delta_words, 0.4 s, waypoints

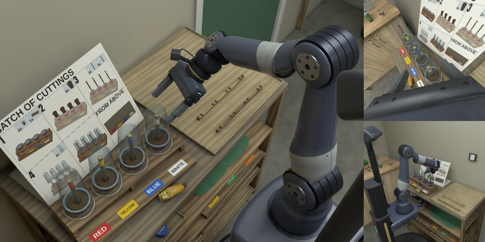R -44 894 744, -67 67 -31, -41 1 91, 88. Base. Camera 1139, 1 79 61, 100 -1 0

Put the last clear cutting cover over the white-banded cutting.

R right 82 up 31 near 2 tipaway 0 B500500500
